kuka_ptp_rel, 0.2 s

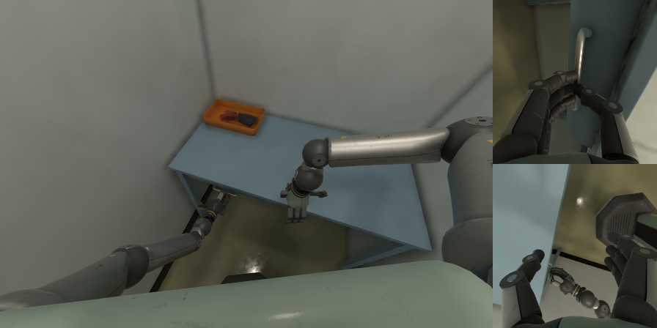R joints 81 47 -109 122 -69 -23 -15, 404 -208 935, 9 0 -100, -100 5 -9, 99, tips 0 -59 145, 23 57 147, 0 57 147, -23 57 147. L joints 27 13 -95 39 38 0 -114, 591 65 713, 83 -39 -39, 35 -17 92, 0, tips 0 7 144, 23 -5 146, 0 -7 147, -23 -4 145. Torso joints 871. Base. Head -6 53. Camera 126 -7 1590, 60 -6 -80, -10 -100 0

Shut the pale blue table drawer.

R: PTP_REL {A1 -0.01, A2 0.00, A3 0.01, A4 -0.12, A5 0.04, A6 0.07, A7 -0.12}
R: GRIP(99.8)
L: PTP_REL {A1 0.11, A2 -0.51, A3 0.15, A4 -0.88, A5 -0.25, A6 0.32, A7 0.19}
